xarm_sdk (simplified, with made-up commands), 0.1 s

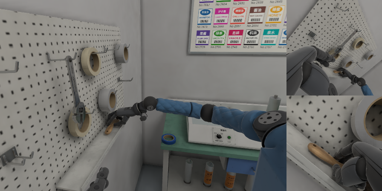R 645 -448 315, 39 -2 -92, 92 7 39, 17, tips 20 63 112, 28 95 126, 6 98 125, -12 33 67. L 389 102 542, -18 -98 -13, -98 18 -3, 96, tips 17 13 122, 29 -106 123, 6 -107 125, -18 -107 121. Camera 334 275 762, 22 -92 -33, -97 -23 -1
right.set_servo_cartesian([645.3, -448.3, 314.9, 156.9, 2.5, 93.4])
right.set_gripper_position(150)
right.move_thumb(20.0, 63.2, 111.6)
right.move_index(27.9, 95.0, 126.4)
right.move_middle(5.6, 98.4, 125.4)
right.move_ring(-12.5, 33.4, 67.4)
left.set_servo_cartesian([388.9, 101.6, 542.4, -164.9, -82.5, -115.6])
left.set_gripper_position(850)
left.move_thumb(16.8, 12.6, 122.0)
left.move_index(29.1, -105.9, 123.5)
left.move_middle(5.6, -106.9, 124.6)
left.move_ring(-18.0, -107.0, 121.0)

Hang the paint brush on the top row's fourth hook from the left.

right.set_servo_cartesian([642.0, -448.0, 319.5, 155.3, 2.6, 93.3])
right.set_gripper_position(17)
right.move_thumb(21.4, 70.2, 106.8)
right.move_index(27.1, 84.9, 127.8)
right.move_middle(5.6, 92.9, 125.4)
right.move_ring(-12.2, 33.5, 67.4)
left.set_servo_cartesian([389.1, 101.8, 542.2, -164.4, -82.5, -116.1])
